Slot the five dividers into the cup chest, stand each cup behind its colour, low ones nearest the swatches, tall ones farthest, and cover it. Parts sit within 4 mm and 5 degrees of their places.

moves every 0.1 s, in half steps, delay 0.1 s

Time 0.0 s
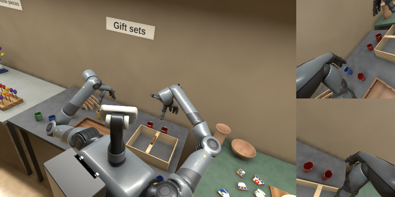C532 R544662470500600500565500576096t517487622i529606624m506607625r482607621e576635377 L440660489500600500435500424096t517513622i529394623m506393625r482393621e383677428

hold
R500496500 L500496500
R500484500e500486500 L500484500e500486500
R500470500e500470500 L500470500e500470500
R499458497e500460500 L501458498e500460500
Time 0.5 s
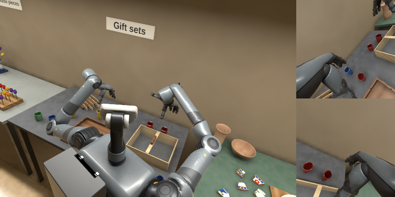C532 R544658470500600500565500576096t517487622i529606624m506607625r482607621e576631377 L440657490500600500435500424096t517513622i529394623m506393625r482393621e383674428

R499450497e500454500 L501450498e500454504
R500450500e498454499 L501450498e500454504
R502460501e500460500 L498460499e500460500
R500462500e500460500 L500460500e500460500
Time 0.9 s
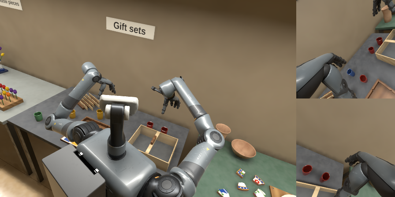C532 R544648470500600500565500576096t517487622i529606624m506607625r482607621e576622377 L440647489500600500435500424096t517513622i529394623m506393625r482393621e383664429

R500460500e500460500 L500458500e500460500
R500460500e500460500 L500460500e500460500
R500462500e500462500 L500462500e499462497
R500458500e500460500 L500460500e500460500
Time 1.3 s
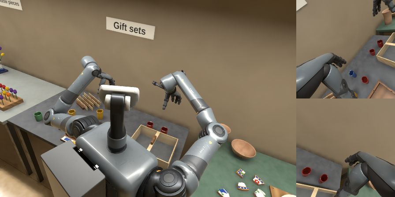C532 R544639470500600500565500576096t517487622i529606624m506607625r482607621e576613378 L440638489500600500435500424096t517513622i529394623m506393625r482393621e383655429

R500460500e500460500 L500462500e500462500
R501462498e500462500 L500462500e500462500
R501466498e503464499 L501466498e499466497
R500476500e503470499 L501476498e499470493
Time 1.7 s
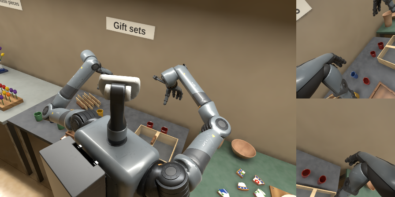C532 R544631470500600500565500576096t517487622i529606624m506607625r482607621e576605377 L440630490500600500435500424096t517513622i529394623m506393625r482393621e383647429

R500490500 L500490500
hold
hold
hold
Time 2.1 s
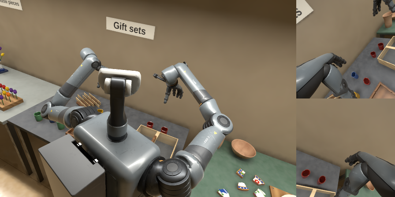C532 R544630470500600500565500576096t517487622i529606624m506607625r482607621e576603377 L440629490500600499435499424096t517513622i529394623m506393625r482393621e383645428

hold
hold
B499500495
B497500487
B494500477
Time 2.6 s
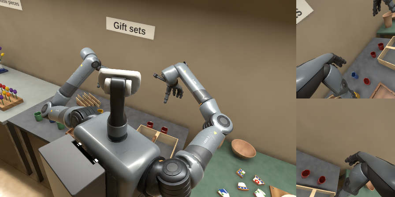C532 R546630469500600500566500575096t517487622i529606624m506607625r482607621e576603376 L442629490500600499434500425096t517513622i529394623m506393625r482393621e384645429

R502498496 L502498496 B492500467
B490500459
B488501451
R502500496 L503498499 B486501444
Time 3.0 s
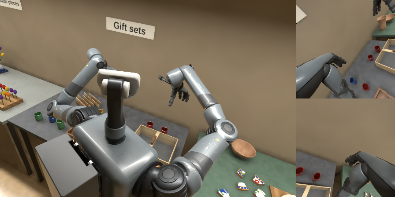C532 R557630456500600500574500567096t517487622i529606624m506607625r482607621e576603360 L457628489500600500426500433096t517513622i529394623m506393625r482393621e392645436

B485501438
B484501434
B482501428
R501498498 L501500498 B481501424
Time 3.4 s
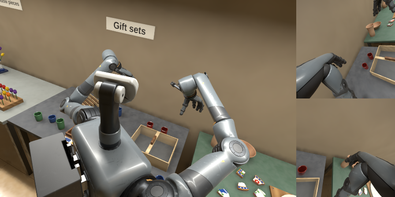C532 R573630431500600500586500551096t517487622i529606624m506607625r482607621e573603334 L481628484500600500414499449096t517513622i529394623m506393625r482393621e407645445

B480502420
B480502418
B480502418
B480502420
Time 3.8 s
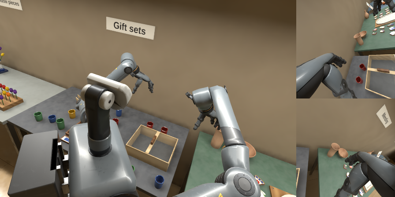C532 R585630402500600500595500532096t517487622i529606623m506607625r482607621e562603303 L506628473500600500405499468096t517513622i529394623m506393625r482393621e428645452

B480502421
B481502423
B481502426
B482501431
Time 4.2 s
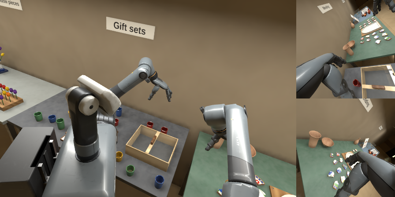C532 R589630367500600500600500508096t517487622i529606623m506607625r482607621e544603277 L530628455499600500400499492096t517513622i529394623m506393625r482393621e448645453

B484501437
B486501442
B487501448
R501500503 L499500502 B489501456
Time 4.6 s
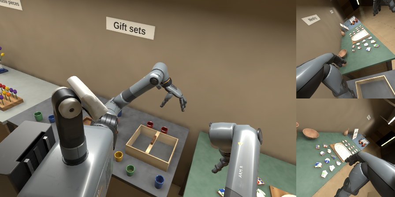C532 R587630340500600500599500489096t517487622i529606624m506607625r482607621e526603261 L545628437499600500401499511096t517513622i529394623m506393625r482393621e464645451

B491501464
B494501473
B496501482
R501502503 L501500503 B498501491
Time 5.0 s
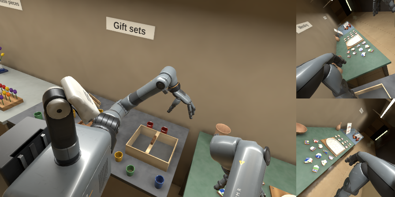C532 R584630326500600500598500479096t517487622i529606624m506607625r482607621e517603254 L552628427500600500402500521096t517513622i529394623m506393625r482393621e471645449

B497501498
R501500503 L499500502 B491501504
B482501510
B473500518
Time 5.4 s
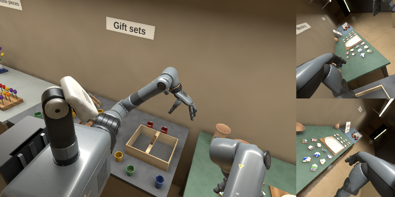C532 R581631326500600500598500479096t517487622i529606623m506607625r482607621e513603255 L550629427499600500402499522096t517513622i529394623m506393625r482393621e468645449

B464500527
R490494506 L490496506 B457499532
L493498505 B450498534
B444498537
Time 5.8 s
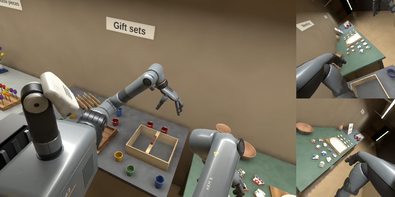C532 R562630341500600500599500486096t517487622i529606623m506607625r482607621e500602265 L523628439499600500401499514096t517513622i529394623m506393625r482393621e441645455

B439497538
B435497540
B432497541
B430497540
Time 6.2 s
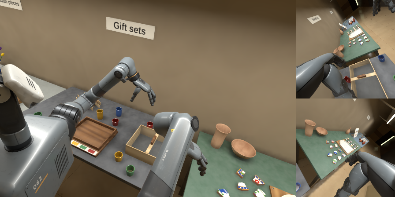C532 R532630359500600500600500497096t517487622i529606623m506607625r482607621e480603277 L483628453499600500400499503096t517513622i529394623m506393625r482393621e399645459

R498500499 B430496541
B431496540
B433497536
L501500498 B436497532
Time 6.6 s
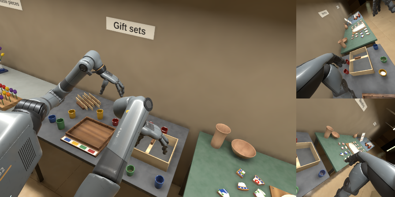C532 R502630375500600500600500508096t517487622i529606623m506607625r482607621e456603288 L443628462500600500400500492096t517513622i529394623m506393625r482393621e354645459

B441497531
B446497529
B453498524
B460498519
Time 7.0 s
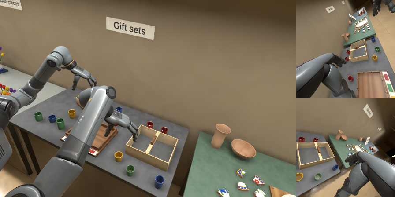C532 R470630386500600500598500519096t517487622i529606623m506607625r482607621e437603294 L401628466500600500402500482096t517513622i529394623m506393625r482393621e319646455

R506502497 B468499515
L508500497 B476499511
B485499506
hold
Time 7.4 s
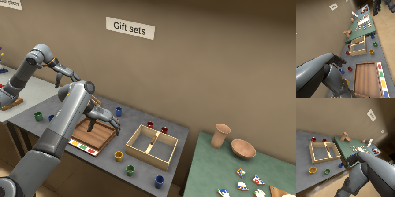C532 R457629388500600500598499522096t517487622i529606623m506607625r482607621e427603295 L386628466500600500402500478096t517513622i529394623m506393625r482393621e304645452

B503499506
B509499515
L506502501 B514499529
L499502502 B519500541
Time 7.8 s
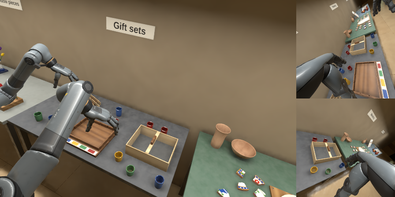C532 R459630392500600500597500525096t517487622i529606623m506607625r482607621e431603299 L386628468499600500403499475096t517513622i529394623m506393625r482393621e303645452

R497500505 B524500551
B528501558
L501500503 B532502566
B536502574
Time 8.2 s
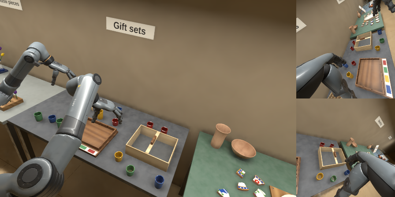C532 R459630416500600500592500539096t517487622i529606623m506607625r482607621e446603319 L375628480500600500408500461096t517513622i529394623m506393625r482393621e296646451

R499500502 B540503578
R498500504 L498502504 B542503582
B544504585
B544504586
